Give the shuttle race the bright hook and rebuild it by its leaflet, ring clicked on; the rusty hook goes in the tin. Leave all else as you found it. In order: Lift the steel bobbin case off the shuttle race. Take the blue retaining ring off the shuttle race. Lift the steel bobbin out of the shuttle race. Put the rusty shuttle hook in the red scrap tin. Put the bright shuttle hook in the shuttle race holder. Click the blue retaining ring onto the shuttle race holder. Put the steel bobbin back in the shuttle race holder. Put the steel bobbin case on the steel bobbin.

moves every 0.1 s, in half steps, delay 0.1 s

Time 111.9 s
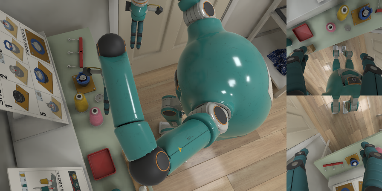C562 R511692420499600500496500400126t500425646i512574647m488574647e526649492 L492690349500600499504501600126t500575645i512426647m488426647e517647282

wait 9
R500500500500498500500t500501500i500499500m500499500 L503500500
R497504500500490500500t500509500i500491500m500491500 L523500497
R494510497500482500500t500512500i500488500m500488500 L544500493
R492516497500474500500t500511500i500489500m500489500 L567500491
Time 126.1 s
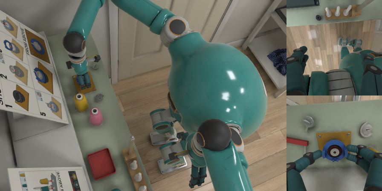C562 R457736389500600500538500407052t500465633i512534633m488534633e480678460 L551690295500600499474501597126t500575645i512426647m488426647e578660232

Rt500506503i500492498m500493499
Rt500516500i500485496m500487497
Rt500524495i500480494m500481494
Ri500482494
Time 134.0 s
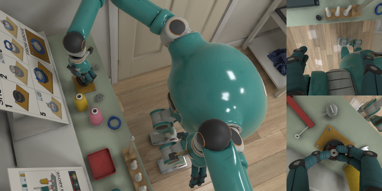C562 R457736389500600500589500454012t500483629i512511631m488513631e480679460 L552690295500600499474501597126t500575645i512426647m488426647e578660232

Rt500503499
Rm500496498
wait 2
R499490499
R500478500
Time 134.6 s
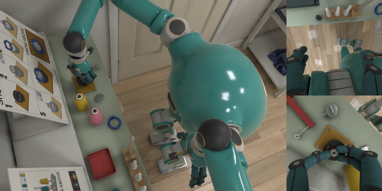C562 R457736389500600500589500454011t500484629i512512631m488513631e480679460 L552690295500600499474501597126t500575645i512426647m488426647e578660232

R500468500t500505498i500497499m500495498
R507468501500502500500
R538478510500512500500
R571494518500522500500i500496498
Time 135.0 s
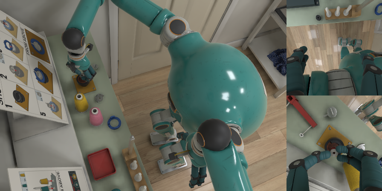C562 R458730389500600500588500453011t500484630i512511631m488513631e481677460 L551690295500600499474501597126t500575645i512426647m488426647e578660232

R578524522500522500500t500505497
R565554518500518500500
R538564510501512499500t500506497m500494497
R514556503
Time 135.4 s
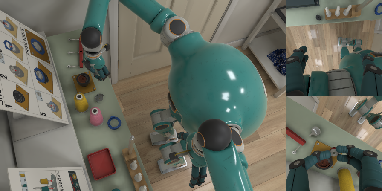C562 R473735393499600500580500440011t500484630i512511631m488513631e485677467 L552690295500600499474501597126t500575645i512426647m488426647e578660232

R501542499e497510503
R499526499t500504498i500497499m500496498
R500512500t500502499i500499499m500498499
Rt500499500i500501500m500501500
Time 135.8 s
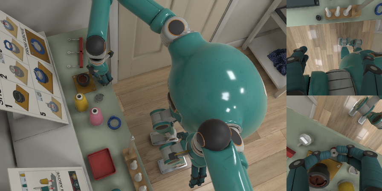C562 R474744394500600500579500439011t500484630i512511631m488513631e485680467 L551690295500600499474501597126t500575645i512426647m488426647e578660232

Rt500497500i500502500m500502500
Rt500496500i500504500m500504500
Rt500495500i500508500m500507500
Rt500497500
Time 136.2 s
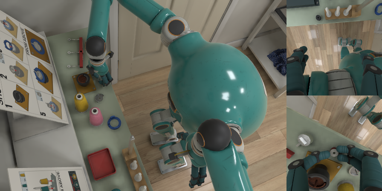C562 R474745394500600500579500439015t500482630i512513631m488514631e484680467 L551690295500600499474501597126t500575645i512426647m488426647e578660232

Rt500499500
Ri500502500m500501499
hold
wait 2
R500478500
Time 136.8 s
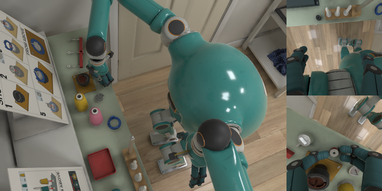C562 R474745394500600500579500439023t500479630i512520631m488519630e485680467 L551690295500600499474501597126t500575645i512426647m488426647e578660232

R497454500500498500500t500505500i500495500m500496500
R486438494499492501500t500506500m500495500
R473436490500482500500i500495500
R461454485500464500500t500501499i500499499m500499500
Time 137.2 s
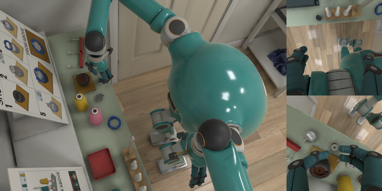C562 R473737393500600500581500441017t500483630i512517631m488517630e485678467 L552690295500600499474501597126t500575645i512426647m488426647e578660232

R451478484500446500500t500502498i500497498m500498499
R446492482500442500500t500498500i500499500m500499500e482502473
R448500481500446500500t500500499i500498499m500498499
R462506484499462501500t500499501i500501501m500501501
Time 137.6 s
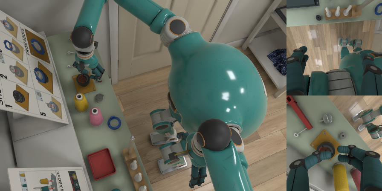C562 R463730390501600500596499472012t500485628i512514630m488515630e482677462 L551690295500600499474501597126t500575645i512426647m488426647e578660232

R477510491499478501500t500502500i500499500m500499500
R492506497501490501500t500503499i500498499m500498499
R497502500501496501500t500501500i500500501m500499500
Rt500499501i500501501m500500501
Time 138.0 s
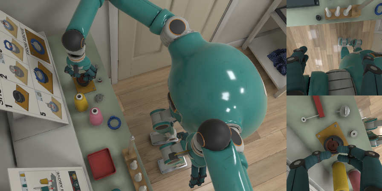C562 R458731388501600500600499491011t500485629i512513630m488514630e479679459 L551690295500600499474501597126t500575645i512426647m488426647e578660232

Rt500499501i500501501m500501501
R500502500
R499512501
R499522501
R500522500
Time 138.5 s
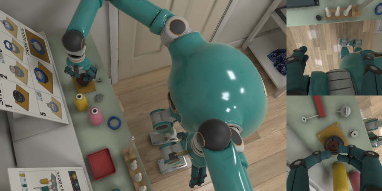C562 R457732388500600500600500492011t500485629i512514631m488514631e479679459 L552690295500600499474501597126t500575645i512426647m488426647e578660232

R500516500
R500512500
R500510500
hold
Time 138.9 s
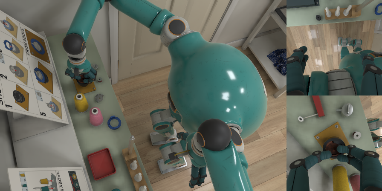C562 R457736388500600500600500492011t500485629i512514631m488514631e479681459 L551690295500600499474501597126t500575645i512426647m488426647e578660232

hold
R500500500
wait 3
R499500499500498500500
hold
hold
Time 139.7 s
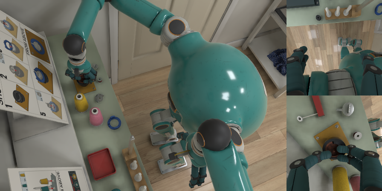C562 R457737388500600500600500492011t500485629i512514631m488514631e479681459 L551690295500600499474501597126t500575645i512426647m488426647e578660232

hold
Rt500505500i500495500m500495500
hold
Rt500505500i500495500m500495500
Rt500504500i500495500m500495500
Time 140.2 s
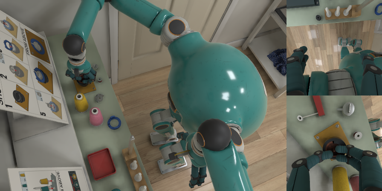C562 R457737388500600500600500493004t500489629i512510631m488510631e479681459 L551690295500600499474501597126t500575645i512426647m488426647e578660232

Rt500503500i500495500m500495500
Rt500503500m500495500
R500500500t500499500i500499499m500500499
Rt500501498i500497497m500499498
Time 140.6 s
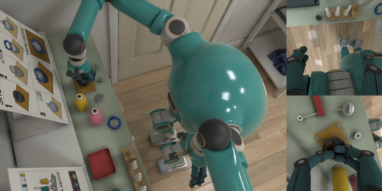C562 R457737388500600500600500493000t500492630i512508632m488505631e479681459 L552690295500600499474501597126t500575645i512426647m488426647e578660232

Rt500503497i500496497m500499498
hold
Ri500495497m500498499
Rt500504498
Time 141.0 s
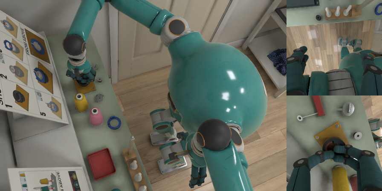C562 R457737388500600500600500493000t500491629i512508631m488504629e479681459 L551690295500600499474501597126t500575645i512426647m488426647e578660232

R501498501
R501496501
R500494500m500499500
R500492500i500495498
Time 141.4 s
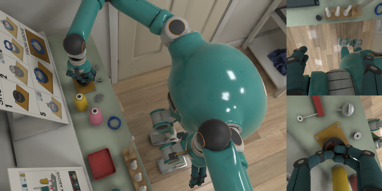C562 R457736388500600500600500493000t500492629i512508631m488503629e479681459 L551690295500600499474501597126t500575645i512426647m488426647e578660232

R500490500t500502499i500496498m500501501
R500488500
R500486500
R500490500
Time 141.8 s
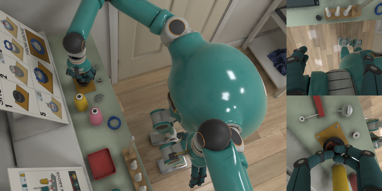C562 R457734388500600500600500493000t500492629i512508631m488504629e479680459 L551690295500600499474501597126t500575645i512426647m488426647e578660232

hold
hold
R500480500
R501458499
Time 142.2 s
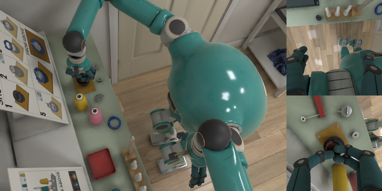C562 R457733388500600500600500493000t500491629i512508631m488504629e479680459 L551690295500600499474501597126t500575645i512426647m488426647e578660232

R514440489500502500500e502468490
R531436475500506500500e496468479
R557454455500512500500e489478469
R580480439501518499500e481484452
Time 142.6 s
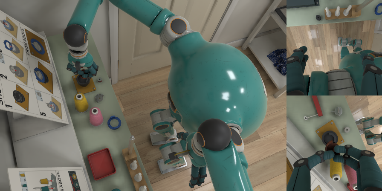C562 R462720384500600500599500489000t500491629i512508631m488504629e479674457 L552690295500600499474501597126t500575645i512426647m488426647e578660232

R591494427501522499500e478482443
R593498426500522500500
R590500423500522500500
R584500417499522499500t500503498i500495497m500499499
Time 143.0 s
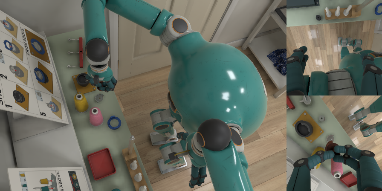C562 R482719368499600501597501474000t500491629i512508631m488504629e475670444 L551690295500600499474501597126t500575645i512426647m488426647e578660232

R566500407500524497500e487482395
R545500394500524497500e496480384
R518500387499524499500t500504498m500499500
R497500385499522501500i500494497
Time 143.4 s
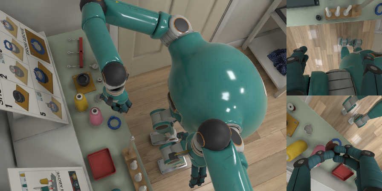C562 R494719347500600501591500458000t500492629i512508631m488504629e472667421 L552690295500600499474501597126t500575645i512426647m488426647e578660232

R481500384499522501500t500505497m500499500
R473500384497522500500
R470500384497520500500i500493496m500498499e531500400
R469504388499520501500
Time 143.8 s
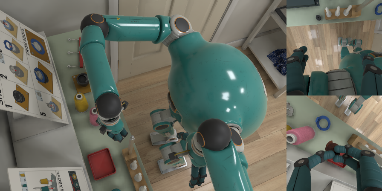C562 R490719321501600501582500443000t500492629i512508632m488503629e475667397 L551690295500600499474501597126t500575645i512426647m488426647e578660232

R471522396499520501500
R476544412499516501500
R482560447499508501500
R490568482
